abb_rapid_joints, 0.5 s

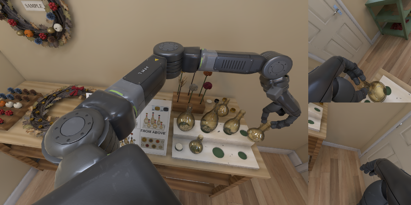R joints -54 65 68 127 83 -71 3, 302 -441 1084, 0 0 -100, 98 20 0, 96, tips 15 -12 123, 21 106 124, 4 106 125, -13 107 122, -28 104 102. L joints 92 26 -89 76 104 -58 -21, 545 24 1093, -1 1 -100, -37 93 1, 13, tips 15 -33 124, 24 -62 125, 6 -61 124, -10 -43 56, -22 -42 51. Torso joints 387. Base. Head 53 46. Camera 41 62 1480, 42 56 -72, 79 -61 0
T_ROB_R: MoveAbsJ [-53.5,65.2,67.5,127.4,82.7,-70.7,3.3], vmax, fine, tool0;
T_ROB_R: g_MoveTo 96.0;
T_ROB_R: Set_thumb [15.1,-12.1,123.1];
T_ROB_R: Set_index [21.1,105.7,124.2];
T_ROB_R: Set_middle [4.0,106.3,125.3];
T_ROB_R: Set_ring [-12.5,106.7,121.6];
T_ROB_R: Set_little [-28.1,104.4,102.2];
T_ROB_L: MoveAbsJ [91.7,25.9,-88.8,76.5,103.7,-57.7,-21.2], vmax, fine, tool0;
T_ROB_L: g_MoveTo 13.4;
T_ROB_L: Set_thumb [15.4,-33.1,123.6];
T_ROB_L: Set_index [24.1,-61.6,124.9];
T_ROB_L: Set_middle [5.7,-61.2,124.5];
T_ROB_L: Set_ring [-10.2,-42.6,55.6];
T_ROB_L: Set_little [-21.9,-41.6,50.8];
Set_torso [386.6];
Set_base [0.0,0.0,0.0];
Set_head [52.6,45.7];

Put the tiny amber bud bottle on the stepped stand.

T_ROB_R: MoveAbsJ [-53.5,65.2,67.5,127.5,82.7,-70.7,3.4], vmax, fine, tool0;
T_ROB_R: Set_thumb [14.9,-12.0,123.1];
T_ROB_R: Set_index [21.1,105.6,124.3];
T_ROB_R: Set_ring [-12.6,106.7,121.6];
T_ROB_R: Set_little [-28.2,104.3,102.2];
T_ROB_L: MoveAbsJ [80.8,19.0,-90.9,66.1,101.4,-49.4,-30.2], vmax, fine, tool0;
T_ROB_L: g_MoveTo 0.1;
T_ROB_L: Set_thumb [18.3,-58.6,112.9];
T_ROB_L: Set_index [21.2,-46.8,119.6];
T_ROB_L: Set_middle [5.7,-49.7,119.5];
T_ROB_L: Set_ring [-10.5,-42.5,55.7];
T_ROB_L: Set_little [-21.2,-40.8,51.6];
Set_base [0.1,0.0,0.0];
